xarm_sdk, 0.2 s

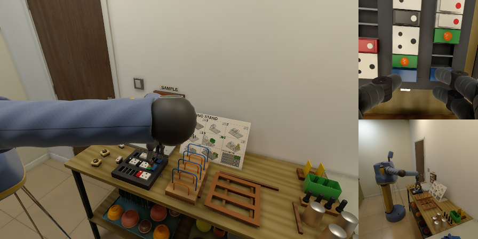R 678 -325 87, 5 2 -100, 95 31 5, 48, tips 0 -37 176, 15 34 178, -15 34 178. Base. Camera 167 -915 738, 69 57 -45, 64 -76 2
arm.set_servo_cartesian([678.0, -324.8, 87.4, 177.0, -0.4, 108.0])
arm.set_gripper_position(269)
arm.move_thumb(0.0, -36.7, 176.0)
arm.move_index(15.2, 34.2, 177.7)
arm.move_middle(-15.2, 33.7, 178.1)
base.move(0.0, 0.0, 0.0)

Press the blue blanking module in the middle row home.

arm.set_servo_cartesian([696.0, -318.0, 84.7, 175.7, -0.5, 108.4])
arm.set_gripper_position(284)
arm.move_thumb(0.0, -36.6, 176.0)
arm.move_index(15.2, 36.3, 177.6)
arm.move_middle(-15.2, 35.8, 178.0)
base.move(-0.2, 0.0, -0.1)
